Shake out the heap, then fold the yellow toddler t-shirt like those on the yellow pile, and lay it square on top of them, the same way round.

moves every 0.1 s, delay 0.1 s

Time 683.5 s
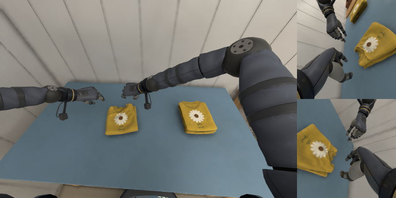C548 R473621362484590540401483500024t515519625i515574625m507543574r490541566l478539560e561534315 L427621356503590543406517472025t515481624i515426626m506457574r490460566l478461560e371538273 E500548

hold
hold
hold
R502507501 L503506501
R505514502499499500500 L506513502499501500500e501512506
R506518503499498500500 L508518503499502500500e501518507
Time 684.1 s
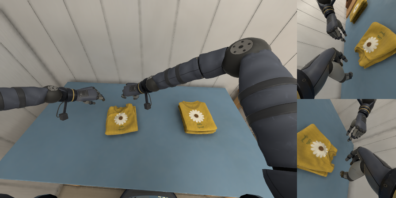C548 R473622363484590540401483499024t515519625i515574625m507543574r490541566l478539560e561535315 L428622356503590543406517472025t515481624i515426626m506457574r490460566l478461560e371538274 E500548

R506520504499498500500 L508521503499502499500e501521507
R505523503499498500500 L508523502499502499500
R504525502499498500500 L507524502499503499500
R503525502499497500500 L506524502
R502524502499498500500 L505524501500502500500
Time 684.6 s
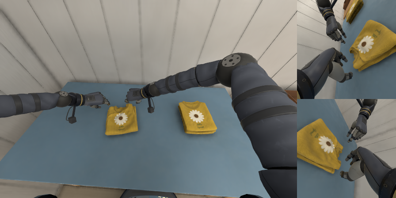C548 R476634364483591538402483496024t515519625i515574625m507543574r490541566l478539560e561545317 L432634357506591541405517475025t515481624i515426626m506457574r490460566l478461560e372549278 E500548

R500524500499499500500 L504524500
R499522499 L503522499
R498519500 L501519499
R498515500 L501516500
R499509500 L501510500
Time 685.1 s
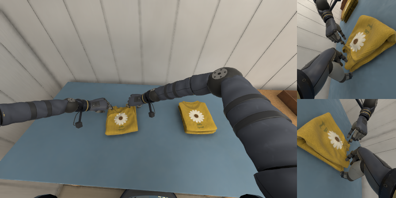C548 R475647364482591536402483494024t515519625i515574625m507543574r490541566l478539560e559556317 L434647357507591541404517477025t515481624i515426626m506457574r490460566l478461560e374559281 E500548

R500503500
hold
hold
hold
hold
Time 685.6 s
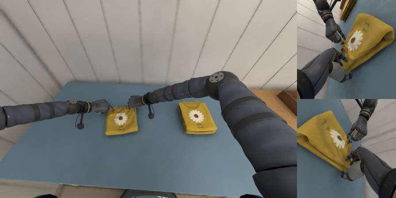C548 R475649364482591536402483494024t515519625i515574625m507543574r490541566l478539560e559559317 L434649358507591541404517477025t515481624i515426626m506457574r490460566l478461560e375561281 E500548

hold
R501500501
hold
R501500500
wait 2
L500500500
R500502500 L500502500
R500504500 L500504500
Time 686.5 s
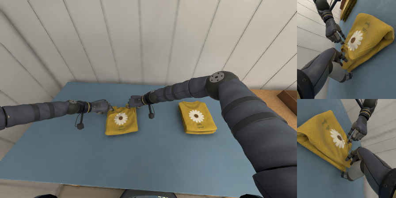C548 R475649364482591536402483494024t515519625i515574625m507543574r490541566l478539560e559559317 L434649358507591541404517477025t515481624i515426626m506457574r490460566l478461560e375561281 E500548

R500506499 L500506500
R500506500 L500506500
R500506500 L500505499
R500506500 L500505499
R500500501 L500500501
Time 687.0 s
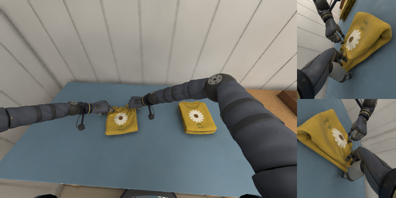C547 R475651365482591537402483494024t514520624i515574625m507543574r490541566l478539560e558561317 L434652358507591541404517477024t513481624i515426626m506457574r490460566l478461560e375563282 E500548

R500500501 L500500501t503500501
Ri499500500
Lt501500500
hold
Lt502501500
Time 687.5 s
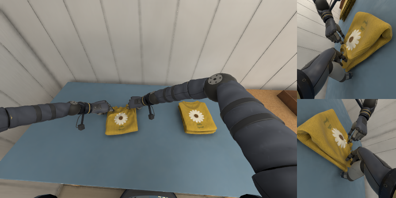C548 R475651365482591536402483494024t514519625i514574625m507543574r490541566l478539560e558561317 L434651358507591541404517477024t514480624i515426626m506457574r490460566l478461560e375562282 E500548

Rt501503499i500498500 Lt502499500i500502499
R500501500500500499500t501506500i501495500 L500501500499500500500t501496500i500506499
R499501500500500498500 L501501500498500502500t501495500i500505500
R498500500500500497500i500495500 L502501500498500503500
R498501500500500497500t500504500i500495500 L503501501499500503500t501496500i500504500
R499501500500500498500t500504500i500495500 Lt500497500i500505500
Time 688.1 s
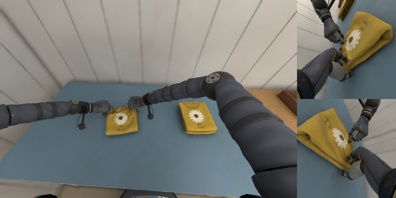C548 R475651364485592536401486494017t515525625i515570625m507543574r490541566l478539560e556559317 L434652358504592539404514477018t515476624i515430625m506457574r490460566l478461560e376560283 E500548

R499500500t500504500i501494500 L502500500t500497500i500505500
R499501500500500499500t500505500i501494500 Lt500496500i500505500
R499502500t500504500i501494500 L501502501t500496500i500506500
R499502500500500500500t499505500i500493500 L501502502t500496500i501506500
R500502500500500501500t500505500i501492500 L501502501t500496500i501507500
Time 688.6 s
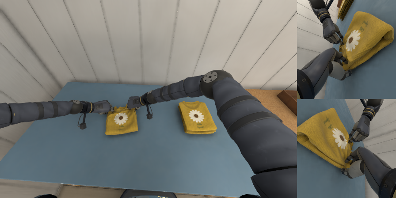C548 R474651364486592537401487494009t515531625i515566626m507543574r490541566l478539560e554558317 L435652358503592539404513477010t515471624i515435626m506457574r490460566l478461560e377560285 E500548

R500503501500500502500t500506500i501491499 L501503501500500499500t500496500i501508499
Rt500506500i501490499 L501503501500500498500t500496500i501509499
R499503501500500501500t500506500i500494499 L500503501500500498500t500495500i501508499
R499503500500500501500t501507499 L500504501t500495500i500503499
R500503501499500502500t501507499 L500504501500500499500t500494500
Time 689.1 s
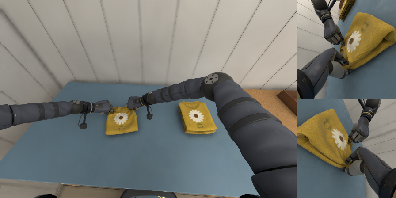C547 R473651365483591537401484494000t514537625i515560627m507543574r490541566l478539560e555560317 L436652358506592539404516477003t514467625i515441626m506457574r490460566l478461560e377562285 E500548

R500503501t501508499i501497499 L501504501500500499500t501494500
R500503501500500501500 L500503501500500499500t501493499
Rt501506500 Lt501492499
Rt502508497i502487497l501500499 L500504501t501491499
R499504501t503519491i504476491m500500497r500500497l501500497 L500504501t501493500
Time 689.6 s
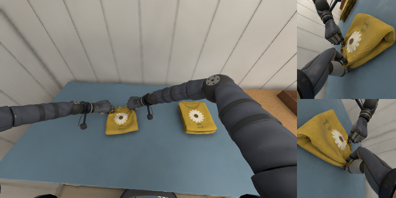C547 R473651365481591537402482494000t514541626i516561627m507543574r490541566l478539560e557562317 L437652359508591540404518477000t514462625i515440626m506457574r490460566l478461560e376563284 E500548

Rt504531486i506465485 Lt502490496i502510497m500500499r500500499l501500499
Rt504533486i506465484m500500497r500500497 Lt503479491i504522492m500500497r500500497l501499497
R501504500i506467484m500500497r500500497l501500497 Lt504470485i506531486
Rt504533485m500500497 Lt504472486m500500497r500500497l501500497
Rm500500497r500500497 Lm500500497r500500497l500500498
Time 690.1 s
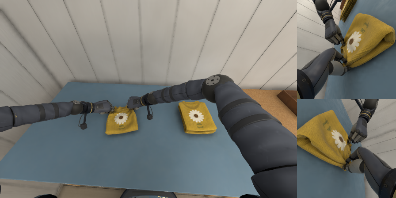C547 R473651365481591537402482494000t514542626i516557627m507543570r490540562l479539556e557562317 L437652359508591540404518477000t514458624i516441626m506456572r490460563l479460557e376563284 E500548

Rt504533485i507465484m500500497r500500497l500500498 Lm500500497r500500497l500500498
Rm500500497l500500498 L499503501m500500497r500500497l500500498
R501500500499500501500i507465483m500500497r500501497 L499500500500500499500m500500497r500500497l501499498
R501496500499500503500t505535484m500500497l500501498 L499496499500500497500m500500497l500499498
R501493499500500504500i507466483m500501498 L500492499501500496500m500500497r500499498l500499498
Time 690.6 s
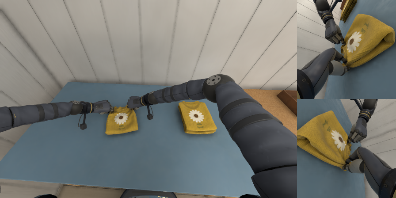C548 R473651364480591536402481494000t514541626i516556627m507543565r491541558l479539553e558561317 L437651358509591540405519477000t514458624i516442626m507456567r491460559l479460554e376563283 E500548

R501490498500500504500m500501498r499501499 L500489498501500496500m500500497l500499498
R502488498499500505500m500501499l500501499 L500486497501500495500m500500497r499499498
R501486498499500506500m500501499r499501499 L500485498502500495500m500499498r499499499l500499499
R501487498500500505500r500501499 L500487498502500495500m500499498
R501489498500500505500r500502499l500501500 L500488498501500495500r500498499
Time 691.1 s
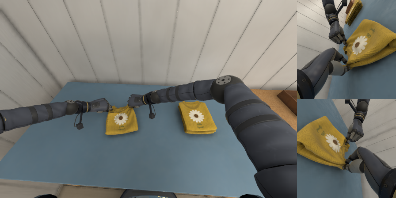C548 R473645363472589535404472495000t514541626i516556627m507545563r490542556l478541551e564562316 L437645357516589542407528478000t514458624i516442626m507455563r490459557l478458551e373563278 E500548

R501490499499500505500 L499490498501500496500
R501491499499500504500 L500491499501500497500
hold
L500499500500500499500
R500500500 L500500500
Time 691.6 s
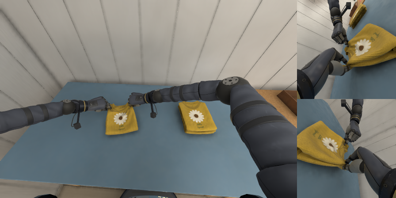C548 R474640363467588535406466495000t514541626i516556627m507545563r490543556l478542551e569563315 L437640356521588543408533478000t514458624i516441626m507455562r490457556l478458551e371564275 E500548

hold
hold
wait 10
Le501493504
hold
Le502490506
